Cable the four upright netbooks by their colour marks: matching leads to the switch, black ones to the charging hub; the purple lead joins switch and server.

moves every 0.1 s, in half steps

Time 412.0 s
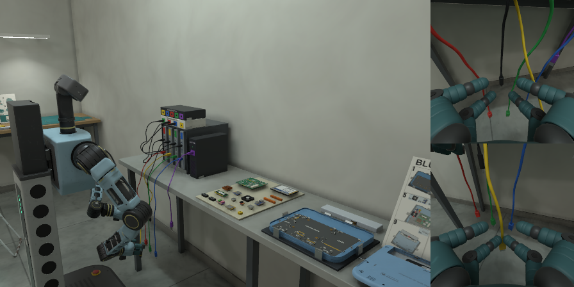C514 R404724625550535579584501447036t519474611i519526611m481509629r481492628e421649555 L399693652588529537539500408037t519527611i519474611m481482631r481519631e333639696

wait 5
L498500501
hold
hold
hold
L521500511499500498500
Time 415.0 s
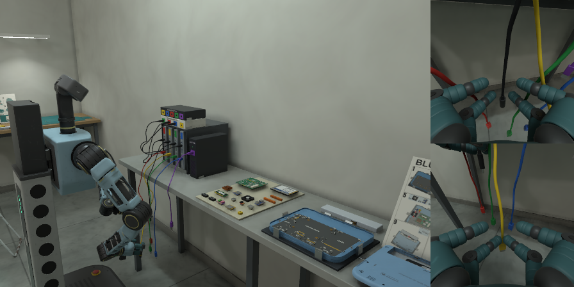C514 R404724625550535579584501447036t519474611i519526611m481509629r481492628e421649555 L412693659589528537539498408037t519527611i519474611m481482631r481518631e336636697

Lm500520492r500480492
Lm500520491r500480491
Lm500520490r500480490
Lm500519489r500481489
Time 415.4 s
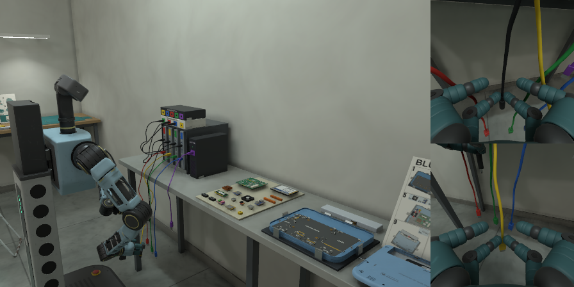C514 R404724625550535579584501447036t519474611i519526611m481509629r481492628e421649555 L412693659589528537539498408037t519527611i519474611m481491629r481509629e336636697

hold
hold
hold
hold
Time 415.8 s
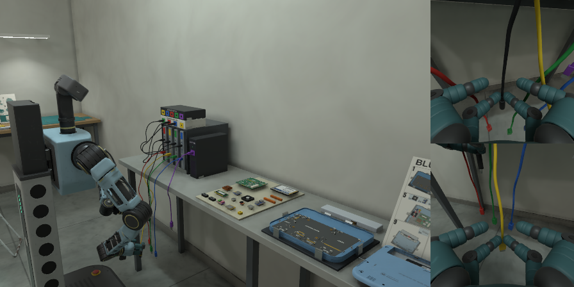C514 R404724625550535579584501447036t519474611i519526611m481509629r481492628e421649555 L412693659589528537539498408037t519527611i519474611m481492629r481509629e336636697

hold
hold
hold
hold
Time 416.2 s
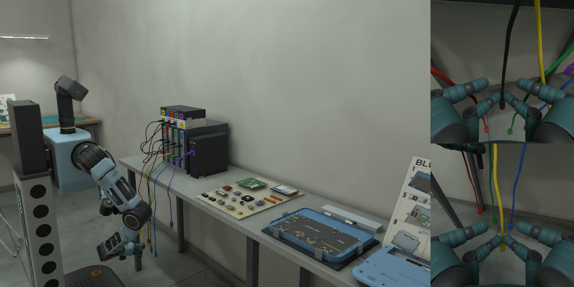C514 R404724625550535579584501447036t519474611i519526611m481509629r481492628e421649555 L412693659589528537539498408037t519527611i519474611m481492629r481509629e336636697

hold
hold
hold
hold
